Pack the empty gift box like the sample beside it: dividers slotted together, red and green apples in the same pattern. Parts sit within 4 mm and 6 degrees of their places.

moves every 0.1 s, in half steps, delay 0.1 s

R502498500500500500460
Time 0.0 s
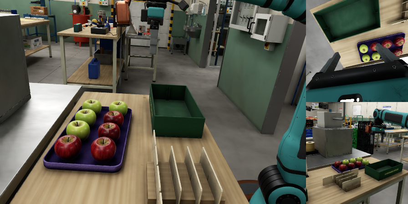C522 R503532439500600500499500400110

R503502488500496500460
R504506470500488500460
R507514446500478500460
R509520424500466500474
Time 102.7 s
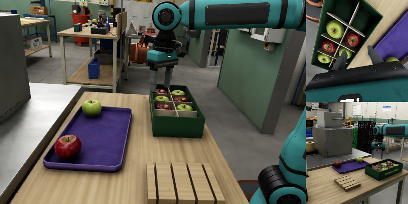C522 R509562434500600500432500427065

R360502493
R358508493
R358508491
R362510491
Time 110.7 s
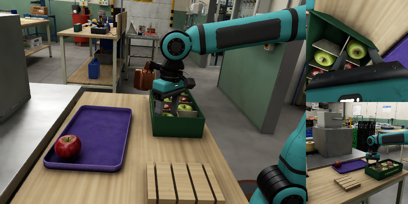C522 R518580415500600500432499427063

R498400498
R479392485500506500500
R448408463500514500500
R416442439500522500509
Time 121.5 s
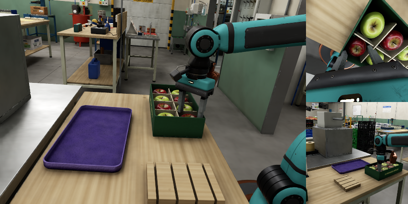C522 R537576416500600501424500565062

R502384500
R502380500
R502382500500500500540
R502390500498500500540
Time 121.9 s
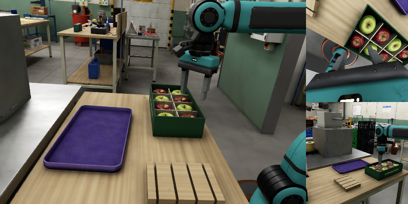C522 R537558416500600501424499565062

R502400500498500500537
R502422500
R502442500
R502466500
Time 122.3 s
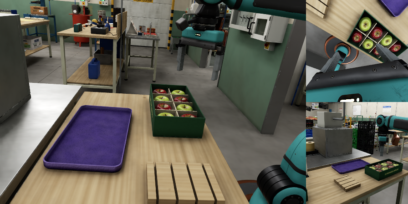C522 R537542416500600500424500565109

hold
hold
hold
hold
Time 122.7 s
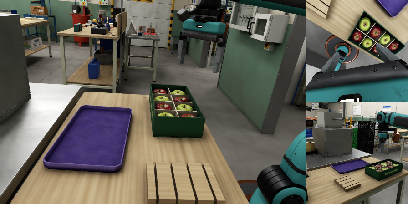C522 R537538416500600500424500565109

hold
hold
hold
hold
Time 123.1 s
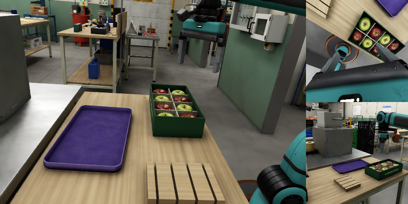C522 R537538416500600500424500565109

hold
hold
hold
hold
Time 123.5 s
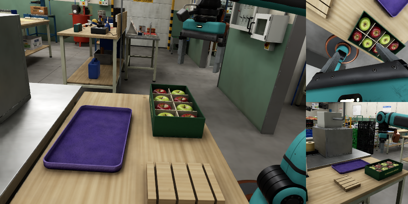C522 R537538416500600500424500565109

done
